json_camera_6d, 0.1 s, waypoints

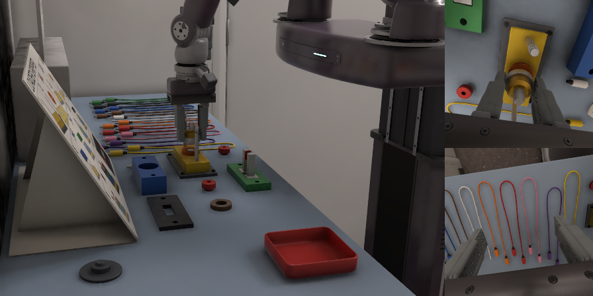R -59 -244 1486, -1 96 29, 33 28 -90, 94. L -66 -29 1252, -1 96 29, -96 7 -27, 38. Base. Camera 1264, 1 -96 -29
{"right": {"position": [-0.059, -0.244, 1.486], "rotation": [0.945, -0.086, 0.316, 0.328, 0.282, -0.902], "gripper": 0.094}, "left": {"position": [-0.066, -0.029, 1.252], "rotation": [0.280, 0.282, -0.918, -0.960, 0.075, -0.270], "gripper": 0.038}, "base": [0.000, 0.000, 0.000]}

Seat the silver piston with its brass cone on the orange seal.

{"right": {"position": [-0.058, -0.244, 1.486], "rotation": [0.945, -0.086, 0.317, 0.328, 0.283, -0.901], "gripper": 0.094}, "left": {"position": [-0.069, -0.015, 1.256], "rotation": [0.284, 0.281, -0.916, -0.959, 0.071, -0.276], "gripper": 0.033}, "base": [0.000, 0.001, -0.001]}
